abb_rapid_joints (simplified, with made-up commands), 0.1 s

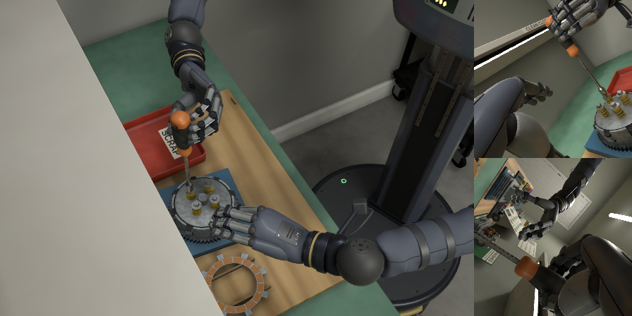R joints 63 75 -94 103 -140 -33 120, 568 -267 284, 97 23 0, -23 97 -1, 26, tips 14 27 124, 20 67 126, 4 68 126, -13 68 121, -28 63 109. L joints 45 10 -46 63 103 -45 -71, 611 -92 184, 15 -60 -78, -19 76 -62, 96, tips 15 12 123, 21 -106 124, 4 -106 125, -13 -107 122, -28 -104 102. Torso joints 858. Base. Camera 999 203 1117, -44 -36 -82, -63 78 0
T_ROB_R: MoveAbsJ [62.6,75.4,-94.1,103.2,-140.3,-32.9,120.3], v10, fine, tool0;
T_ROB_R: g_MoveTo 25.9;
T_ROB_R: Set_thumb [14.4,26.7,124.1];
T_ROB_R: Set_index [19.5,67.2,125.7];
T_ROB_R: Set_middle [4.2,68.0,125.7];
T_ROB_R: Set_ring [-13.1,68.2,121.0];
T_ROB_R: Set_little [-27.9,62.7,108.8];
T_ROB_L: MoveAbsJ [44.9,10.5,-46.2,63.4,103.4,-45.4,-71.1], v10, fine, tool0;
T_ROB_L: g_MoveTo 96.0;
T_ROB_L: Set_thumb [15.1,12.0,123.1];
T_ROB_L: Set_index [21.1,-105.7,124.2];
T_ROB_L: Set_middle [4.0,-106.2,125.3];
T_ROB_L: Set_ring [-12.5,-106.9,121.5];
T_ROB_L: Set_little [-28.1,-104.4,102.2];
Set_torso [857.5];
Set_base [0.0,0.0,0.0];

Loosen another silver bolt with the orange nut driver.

T_ROB_R: MoveAbsJ [68.9,72.7,-99.6,94.2,-156.0,-45.2,137.1], v400, fine, tool0;
T_ROB_R: g_MoveTo 11.2;
T_ROB_R: Set_thumb [17.9,68.5,105.4];
T_ROB_R: Set_index [20.1,42.4,116.1];
T_ROB_R: Set_middle [4.8,52.7,119.5];
T_ROB_R: Set_ring [-12.2,62.5,119.2];
T_ROB_R: Set_little [-27.2,61.4,108.7];
T_ROB_L: MoveAbsJ [44.9,10.5,-46.1,63.3,103.4,-45.4,-71.2], v10, fine, tool0;
Set_base [0.1,0.0,0.0];
